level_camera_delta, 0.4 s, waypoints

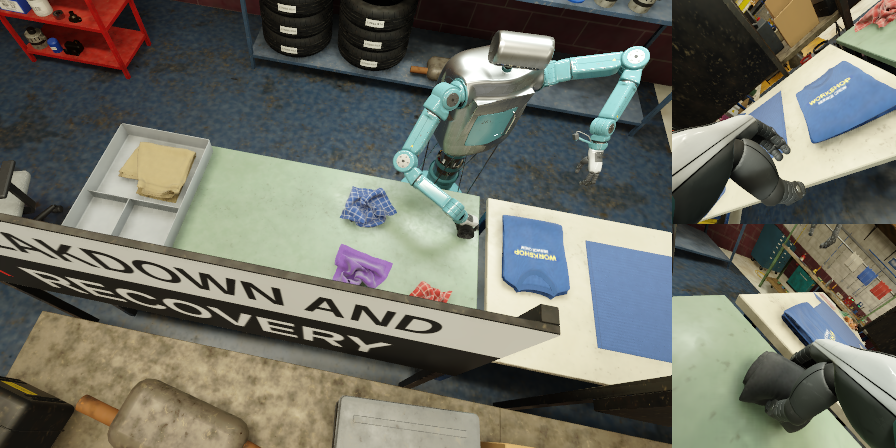R 657 1563 809, 3 100 0, 100 -3 -5, 29, tips 15 25 125, 21 69 125, 4 70 125. L 1125 1362 971, 0 100 0, -13 0 99, 44, tips 15 -18 124, 21 -76 125, 4 -76 126. Base. Camera 1585, 4 89 46, 100 -5 0

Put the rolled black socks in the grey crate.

R495457495500507504498t500501500i500499500m500499500 L500500500500500500501t500500500i500501500m500500500 B500500500
